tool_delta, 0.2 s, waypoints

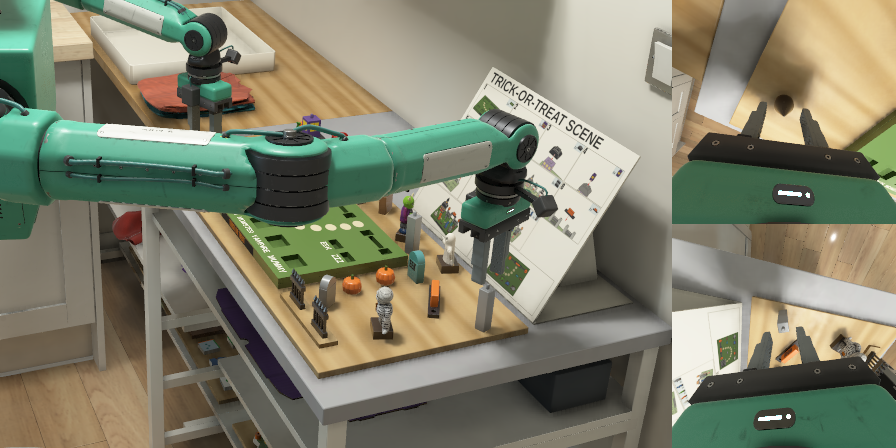R 264 796 1440, 0 100 0, -69 0 -73, 36. L -217 860 2049, 0 100 0, 73 0 -69, 50. Base. Camera 1709, 2 45 89, 100 -5 0

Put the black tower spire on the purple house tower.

R500500500 L501500518500500500500 B500500500
